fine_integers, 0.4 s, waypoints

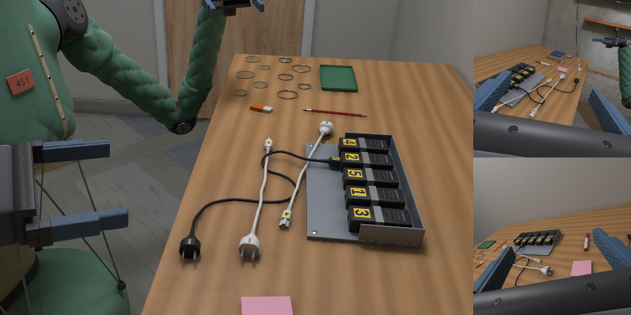R 609 -501 278, 81 58 -9, 57 -81 -14, 110. L 562 276 279, 47 -88 -7, -88 -47 -4, 110. Camera 853 -899 576, -20 83 -51, 97 24 1
60865,-50097,27777,-19517,-4777,-17048,11000,56245,27560,27948,16156,-10126,15367,11000

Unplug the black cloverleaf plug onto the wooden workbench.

68874,-37349,27508,-19342,-5311,-14263,11000,56234,27599,27933,16144,-10120,15387,11000
